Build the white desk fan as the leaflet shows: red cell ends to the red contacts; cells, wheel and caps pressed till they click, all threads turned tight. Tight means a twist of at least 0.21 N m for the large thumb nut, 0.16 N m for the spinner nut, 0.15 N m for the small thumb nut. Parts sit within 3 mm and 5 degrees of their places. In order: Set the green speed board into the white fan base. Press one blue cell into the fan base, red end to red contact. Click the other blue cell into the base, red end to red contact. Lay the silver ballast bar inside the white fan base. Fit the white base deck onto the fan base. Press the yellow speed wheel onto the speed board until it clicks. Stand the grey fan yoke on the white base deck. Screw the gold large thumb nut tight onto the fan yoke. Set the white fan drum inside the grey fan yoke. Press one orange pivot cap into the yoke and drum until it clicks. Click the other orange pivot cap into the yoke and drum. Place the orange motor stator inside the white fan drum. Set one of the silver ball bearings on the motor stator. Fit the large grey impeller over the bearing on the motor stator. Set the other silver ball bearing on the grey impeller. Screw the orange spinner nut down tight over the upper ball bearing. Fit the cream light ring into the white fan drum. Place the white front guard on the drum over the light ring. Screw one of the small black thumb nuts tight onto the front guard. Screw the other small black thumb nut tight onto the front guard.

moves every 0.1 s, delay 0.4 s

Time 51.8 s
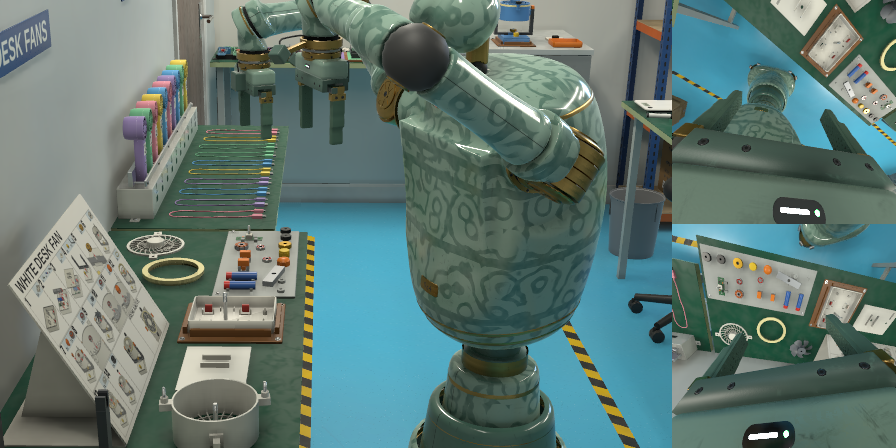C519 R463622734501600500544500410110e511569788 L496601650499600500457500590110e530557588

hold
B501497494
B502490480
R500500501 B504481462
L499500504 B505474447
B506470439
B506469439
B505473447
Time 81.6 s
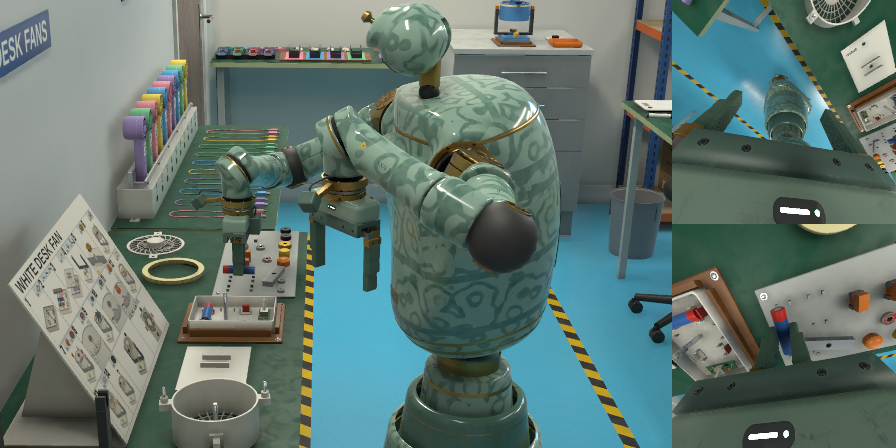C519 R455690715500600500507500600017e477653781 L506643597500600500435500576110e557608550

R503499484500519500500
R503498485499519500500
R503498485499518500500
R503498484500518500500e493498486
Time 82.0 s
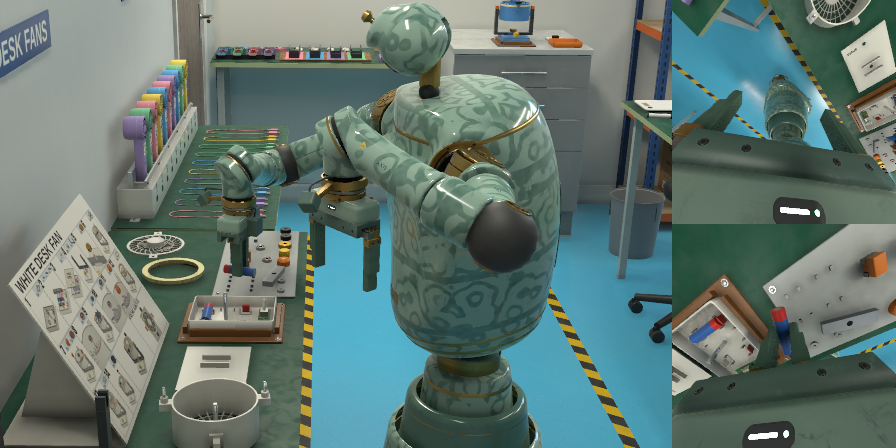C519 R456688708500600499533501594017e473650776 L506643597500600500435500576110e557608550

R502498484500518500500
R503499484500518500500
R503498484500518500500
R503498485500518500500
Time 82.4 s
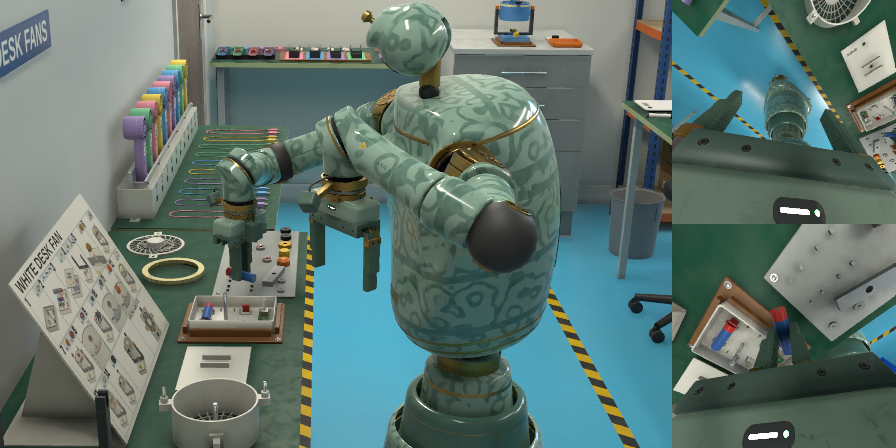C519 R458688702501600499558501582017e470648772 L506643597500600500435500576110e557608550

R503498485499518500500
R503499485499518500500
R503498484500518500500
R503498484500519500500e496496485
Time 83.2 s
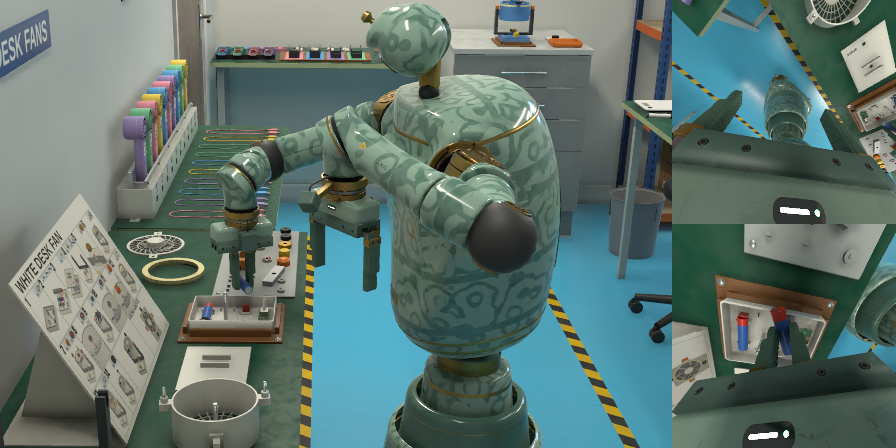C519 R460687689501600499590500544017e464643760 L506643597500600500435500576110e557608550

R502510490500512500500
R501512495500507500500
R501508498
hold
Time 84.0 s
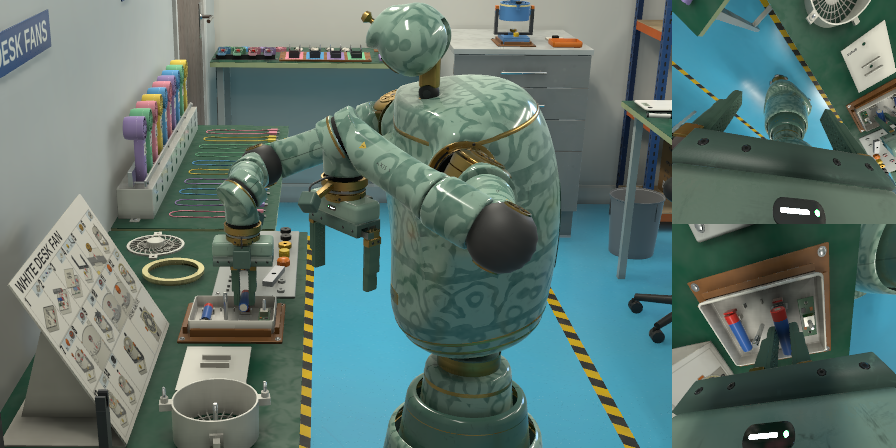C519 R461691679501600499600499502017e463643751 L506643597500600500435500576110e557608550

hold
R500503500
R499507501499500500500
R499509501
R500507500
R500507500
R500507500
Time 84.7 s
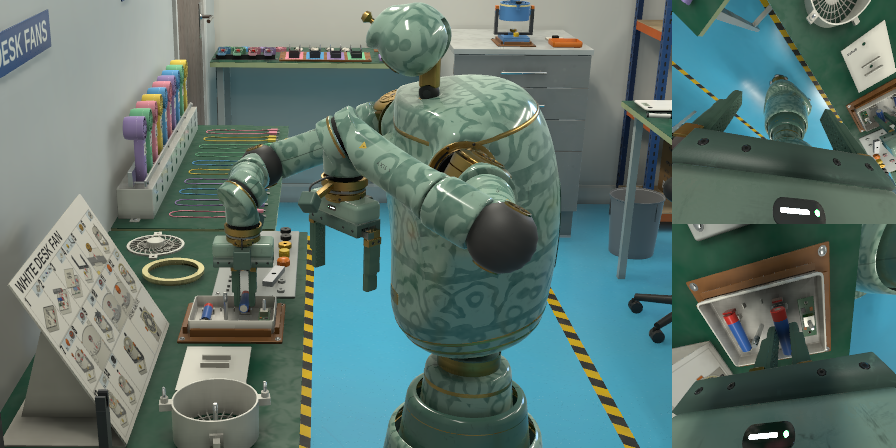C519 R462692678501600499600499502017e464644751 L506643597500600500435500576110e557608550

R501505501
hold
hold
R501503500
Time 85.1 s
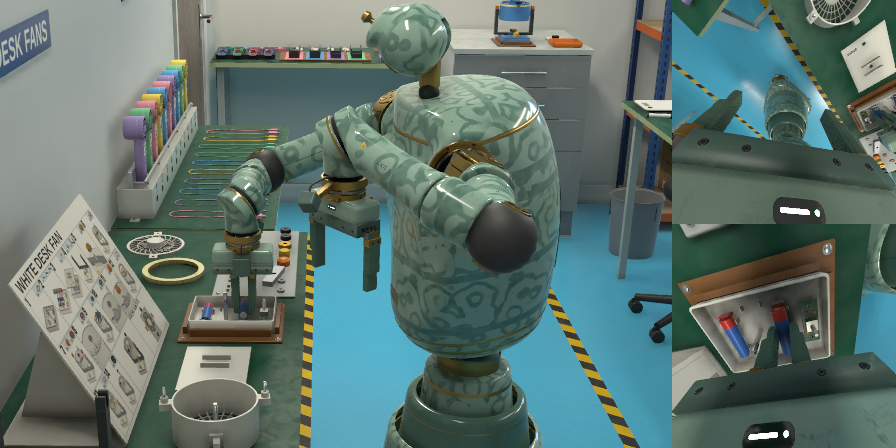C519 R461696678501600498600499502017e465647751 L506643597500600500435500576110e557608550

R500505500
R500508500
R500510500
R500510500
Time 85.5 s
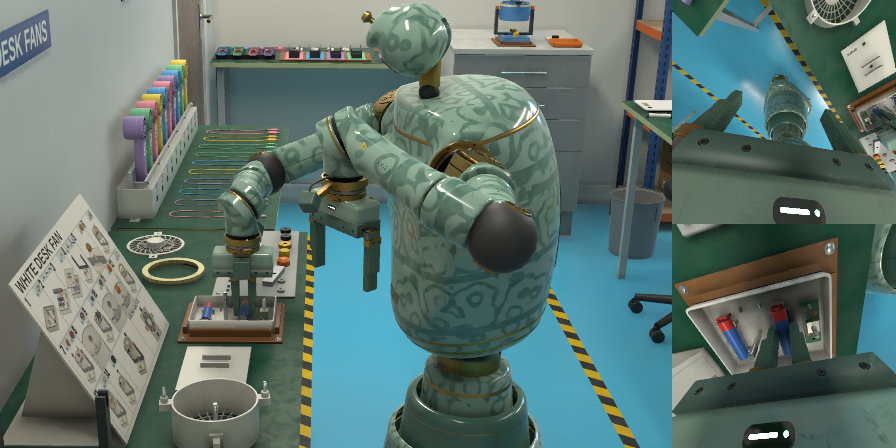C519 R461697679501600498600499502017e465647751 L506643597500600500435500576110e557608550

R500509501
hold
hold
hold
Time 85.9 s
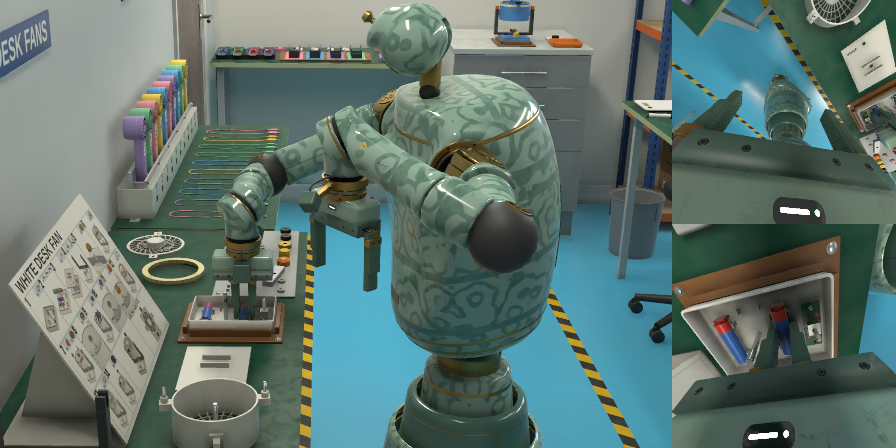C519 R461698678501600498600499502017e466649751 L506643597500600500435500576110e557608550

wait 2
R500504501
R500500501501500500510e501503499
R500500500501500500507e501503499
R501499500500500500500
hold
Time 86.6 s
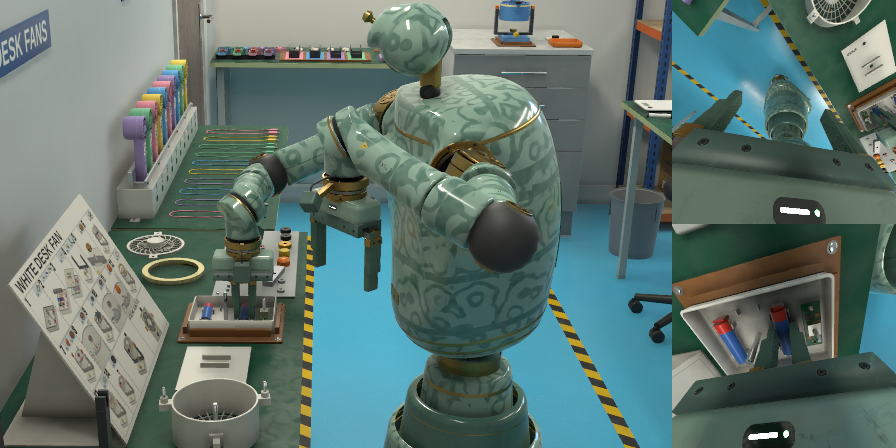C519 R461698678501600498600499502017e466649751 L507643597500600500435500576110e557608550

hold
hold
hold
hold
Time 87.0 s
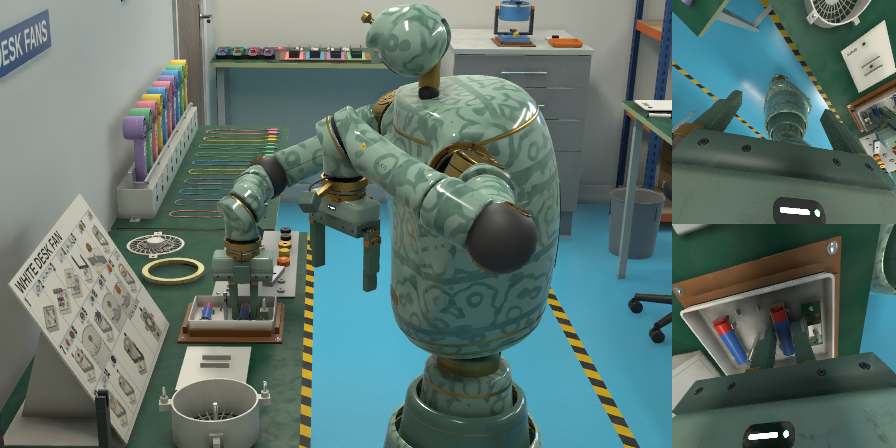C519 R461699679501600498600499502024e466650751 L506643597500600500435500576110e557608550

R500491500
R501484502500500500503
R503481515500502500500
R507484531500504500500
R509490544500506500500
R511497550500507500505
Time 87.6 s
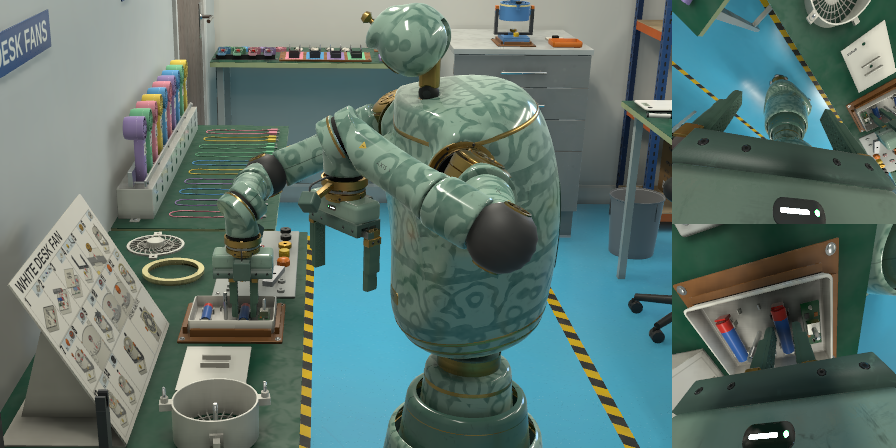C519 R461696679501600498600499503024e466649751 L506643597500600500435500576110e557608550

R512501552500507499500e517499551
R512501554501507499503e522499553
R511501554501507499500
R512502554501508500500
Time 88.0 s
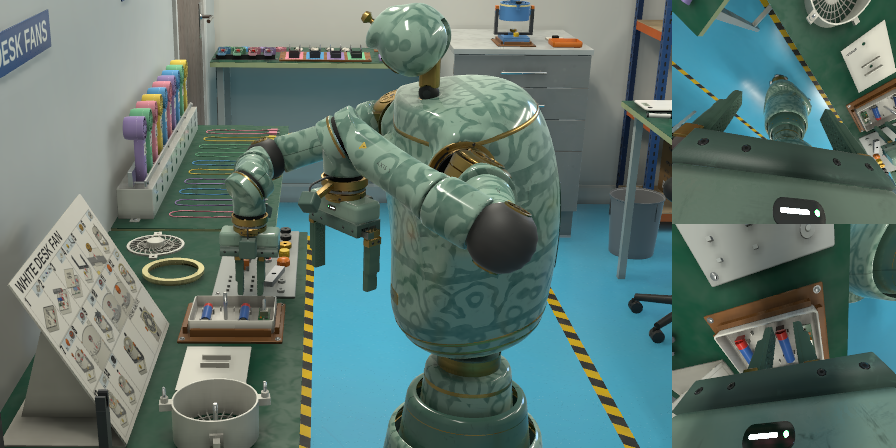C519 R464691692500600498600500496032e465643763 L506643597500600501435500576110e557608550

R512502553501508500500
R511501549501506499503
R508500537500505499500
R505501524
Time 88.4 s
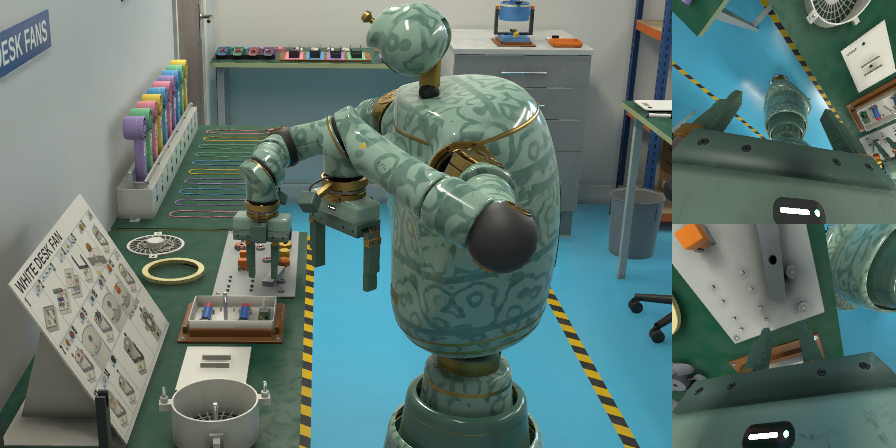C519 R468691715501600498599499486035e473642785 L506643597500600501435500576110e557608550

R503501512501501500500
R501500504
hold
hold
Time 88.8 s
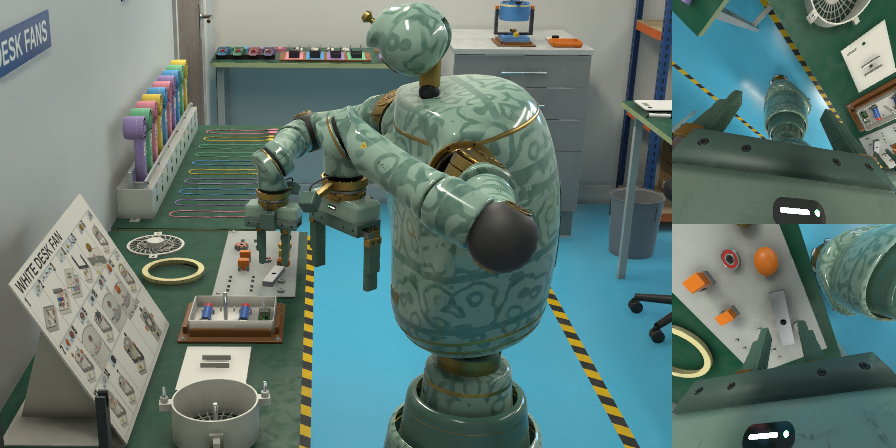C519 R472691731501600498598499478038e487637803 L506643597500600501435500576110e557608550

hold
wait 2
R500504500
R500510500500501500500
R500514500
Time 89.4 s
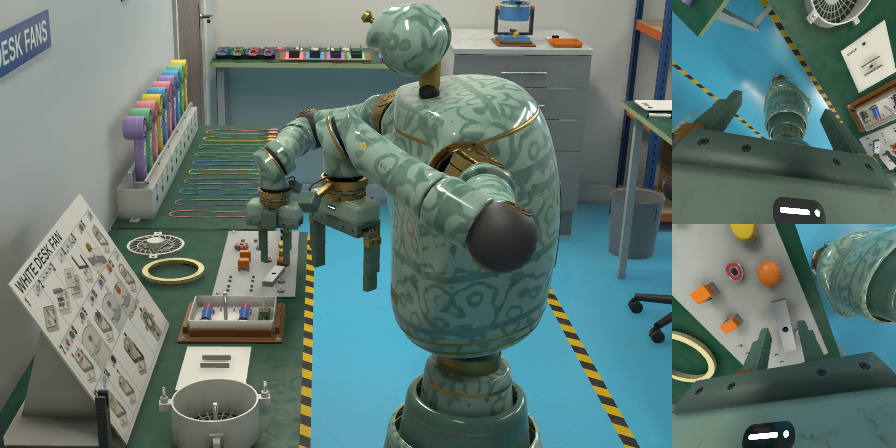C519 R473692734501600499597499477038e489636805 L506643597500600500435500576110e557608550

R500515500
R501514500
R501511501
R500506501
hold
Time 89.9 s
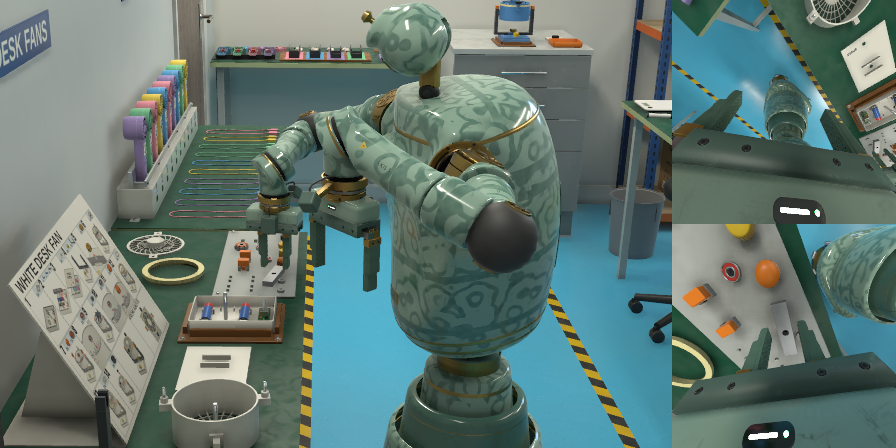C519 R472695734501600499597499476038e489638805 L506643597500600500435500576110e557608550

hold
R501500500500500500462
hold
hold
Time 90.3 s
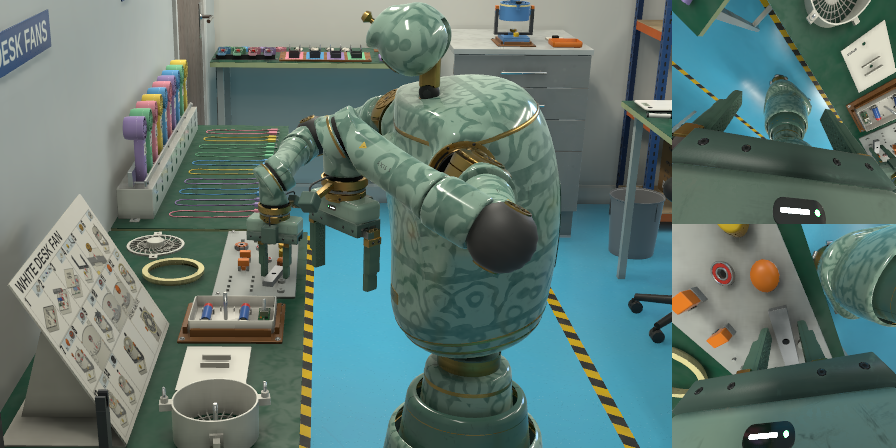C519 R472700734501600499597499476038e490640805 L506643597500600500435500576110e557608550

hold
hold
hold
R501495500
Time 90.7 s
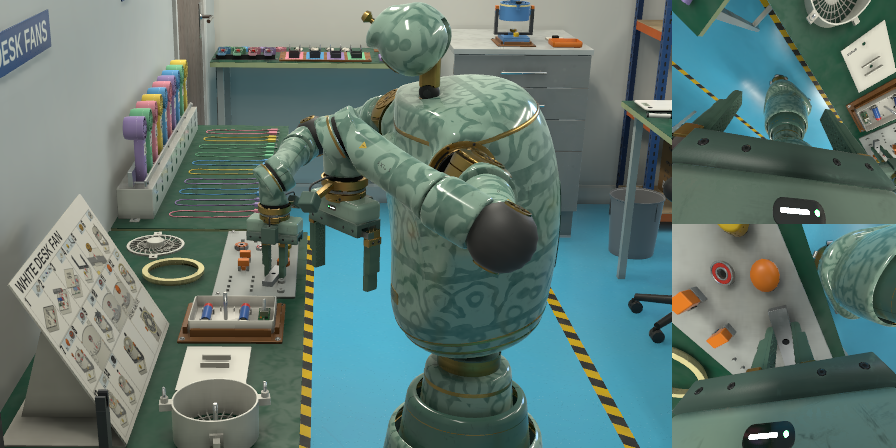C519 R472700734501600499597499476022e490640805 L506643597500600500435500576110e557608550

R500489499
R497480492499499500500
R493475483499497500500
R488478470500496500500
R484483459500494500500
R483485453500493500500
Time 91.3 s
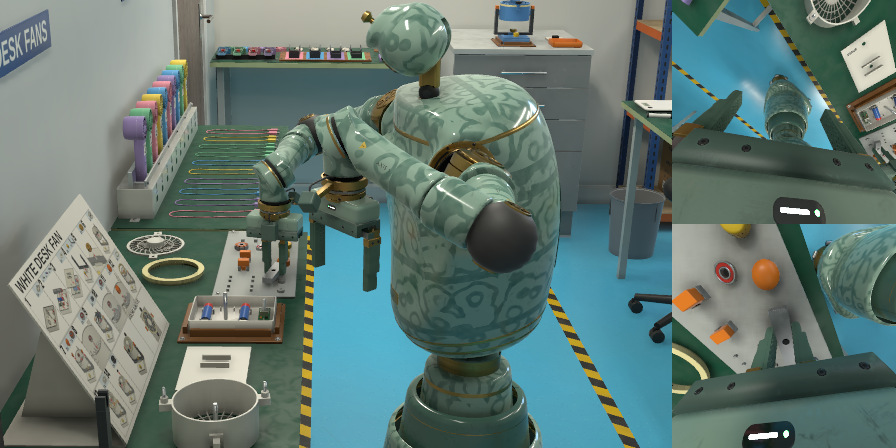C519 R472697734501600499597499476022e490640805 L506643597500600500435500576110e557608550

R483485453500493501500e468501454
R483485454500494501500
R483485454499494500500
R483485454499493500500
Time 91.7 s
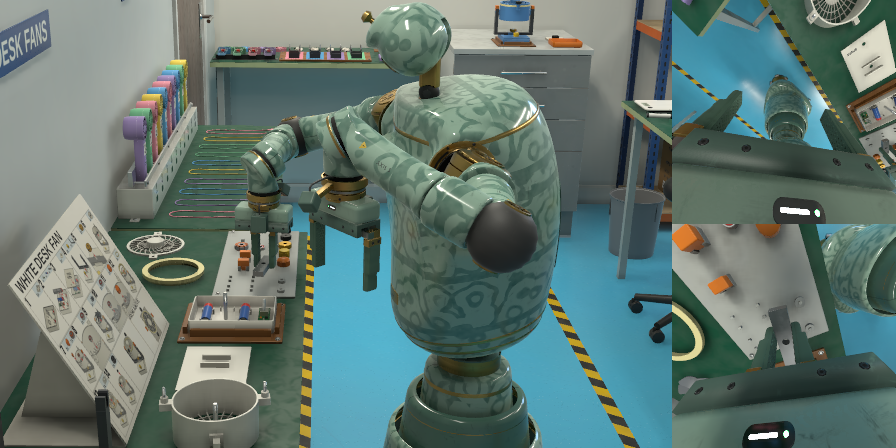C519 R468690723501600499598498482022e479638794 L506643597500600500435500576110e557608550

R483486455500493501500
R484488456500494501500
R485493460499495500500e493500459
R490502474499496500500
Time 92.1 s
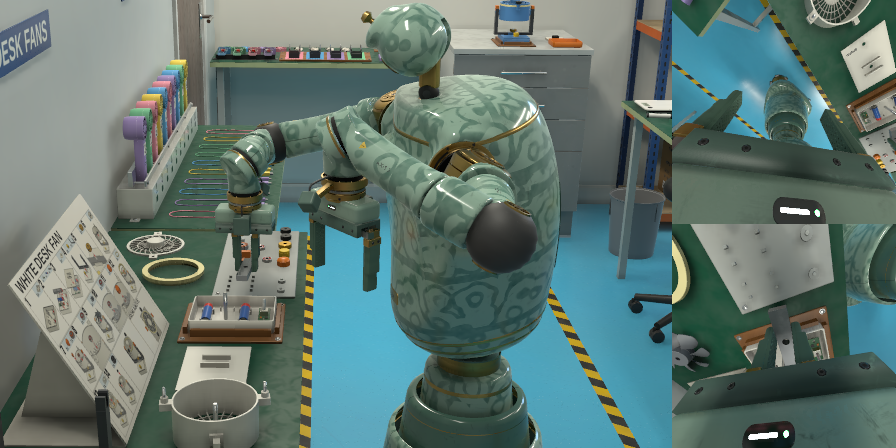C519 R460684703502600499600498492022e467637774 L506643597500600500435500576110e557608550

R496510489
R499509498
hold
hold
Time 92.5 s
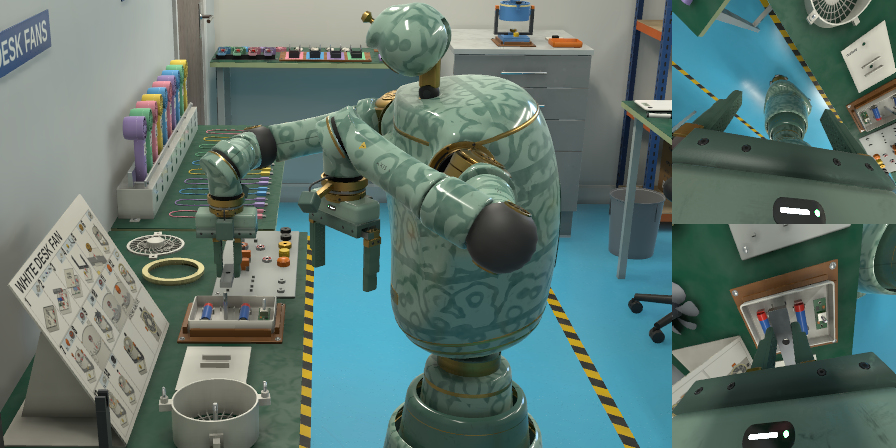C519 R453680683502600499600498501022e461634755 L506643597500600500435500576110e557608550

hold
hold
hold
hold
R500503501
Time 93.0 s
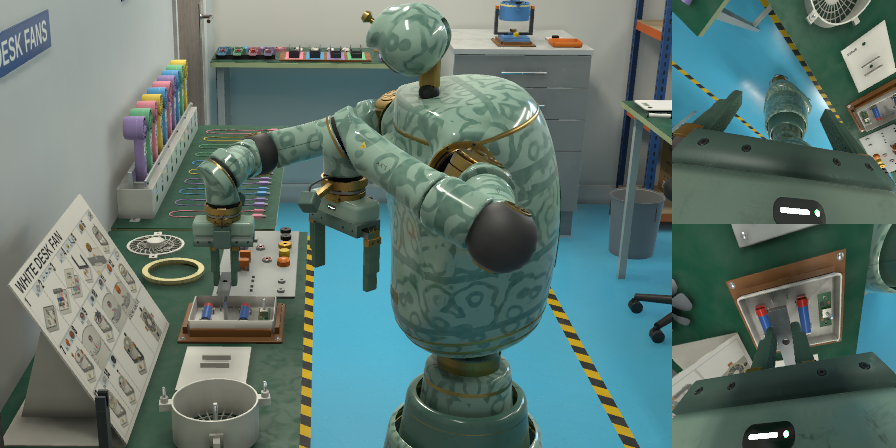C519 R452683681501600499600499502022e462637752 L506643597500600500435500576110e557608550

R500507501
R500508501
R500506501499500501500
R500505500
R501505500
R501503500
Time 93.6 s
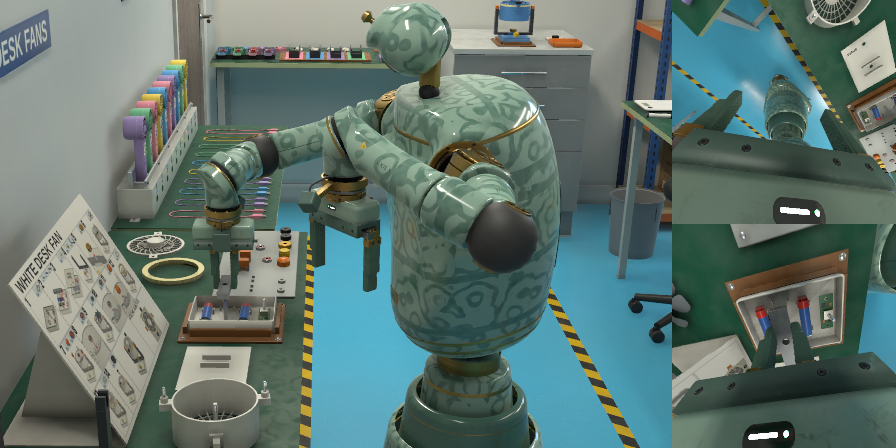C519 R452685681501600499600499502022e462638753 L506643597500600500435500576110e557608550

hold
hold
hold
hold
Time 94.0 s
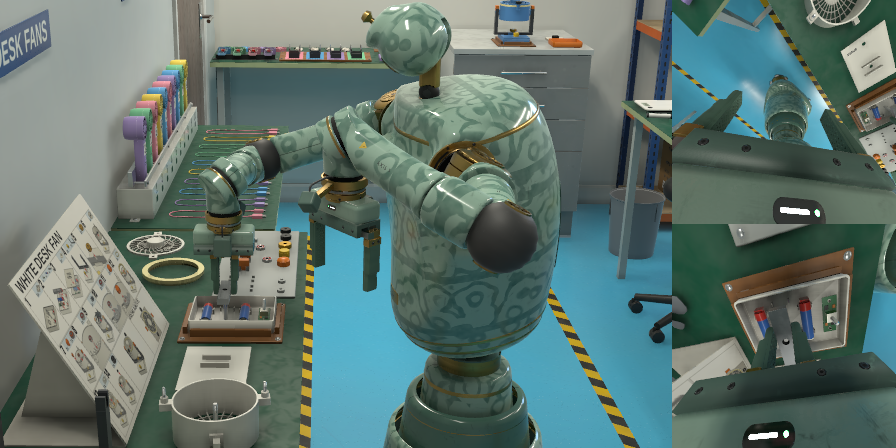C519 R452687681501600498600500502022e463641753 L506643597500600500435500576110e557608550

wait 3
R501504500
R501509500
R500512500
R500514501
R501515501500500500500
R501514500
R500512500
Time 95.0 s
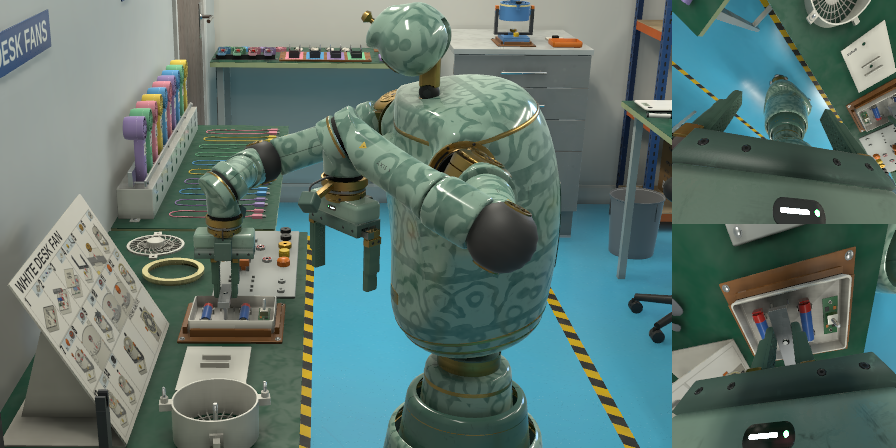C519 R452689681501600498600499502022e463642753 L506643597500600500435500576110e557608550

R500511501e505511499
R501508501
R501505500
hold
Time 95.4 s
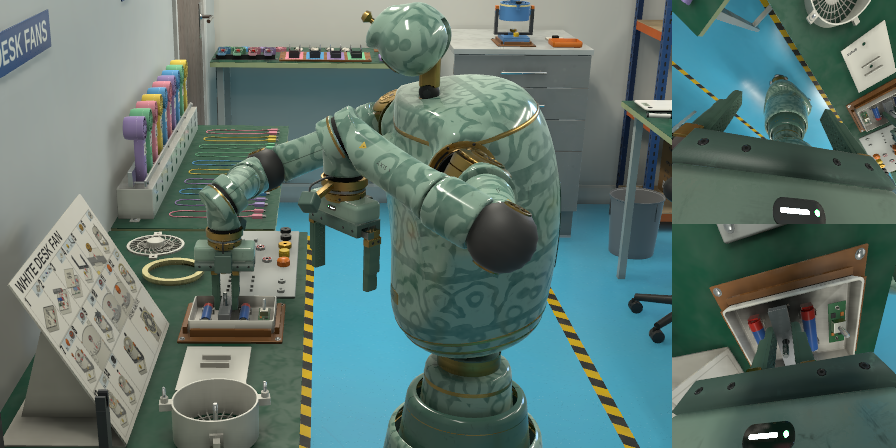C519 R452696681501600498600499502022e465647753 L506643597500600500435500576110e557608550

hold
hold
R500502501500500500510
R500502501500500500505
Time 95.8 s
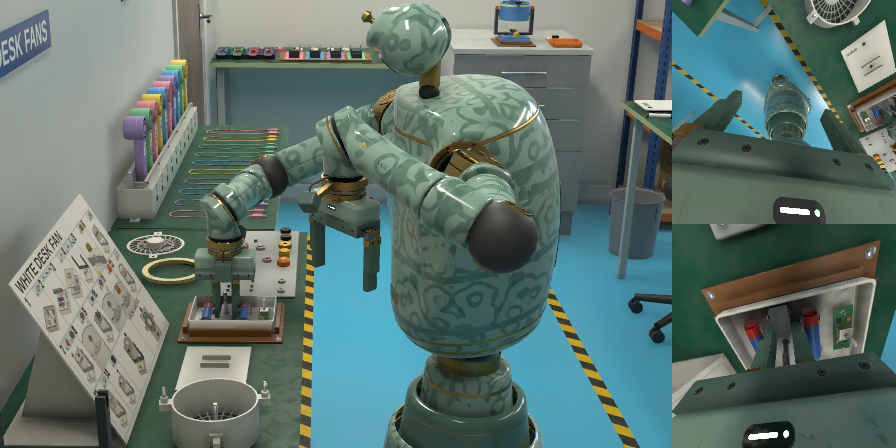C519 R452699681501600498600499502022e467650753 L506643597500600500435500576110e557608550

hold
hold
hold
hold
R501493500
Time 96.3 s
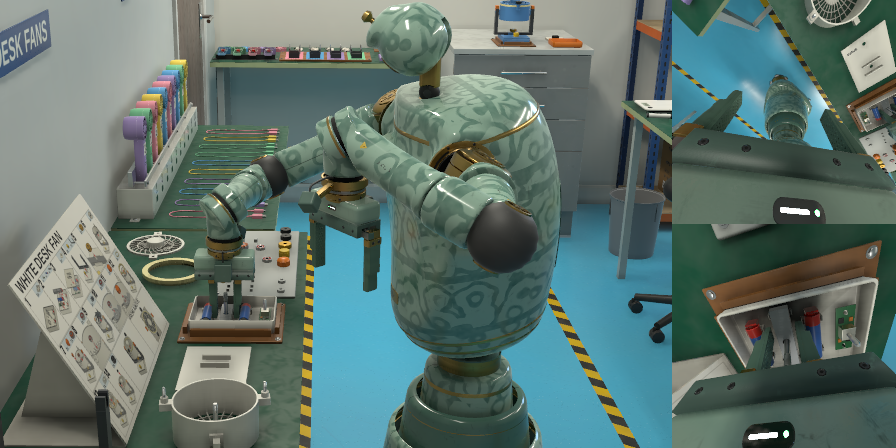C519 R452699681501600498600499502027e467650753 L506643597500600500435500576110e557608550

R501483500
R500469500
R501462499500499500503
R500467494500494500500
R501480487500488500500
R501492482500483500500
